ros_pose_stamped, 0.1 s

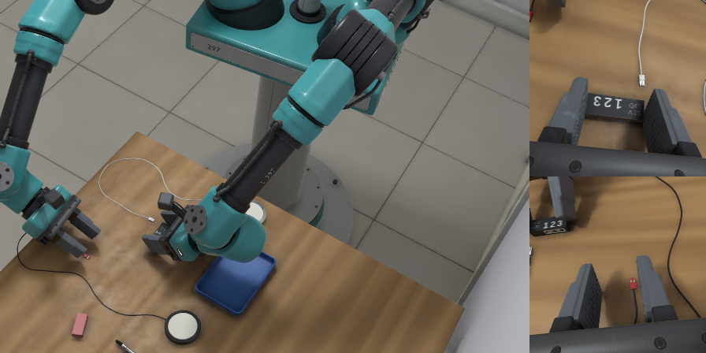R 763 -150 35, 4 87 -48, 100 -5 -1, 36. L 678 -36 26, -8 -82 -57, -99 10 0, 54. Camera 1417 343 1278, -60 -16 -79, -37 92 10
right_pose: {position: {x: 0.7628, y: -0.1499, z: 0.0353}, orientation: {x: -0.624, y: -0.593, z: -0.366, w: 0.353}}
right_gripper: {position: 0.0360}
left_pose: {position: {x: 0.6778, y: -0.0358, z: 0.0262}, orientation: {x: 0.592, y: -0.659, z: 0.313, w: 0.344}}
left_gripper: {position: 0.0540}

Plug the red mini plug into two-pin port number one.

right_pose: {position: {x: 0.7803, y: -0.1571, z: 0.0313}, orientation: {x: -0.623, y: -0.594, z: -0.366, w: 0.353}}
left_pose: {position: {x: 0.6772, y: -0.0356, z: 0.0232}, orientation: {x: 0.593, y: -0.660, z: 0.311, w: 0.342}}
left_gripper: {position: 0.0441}
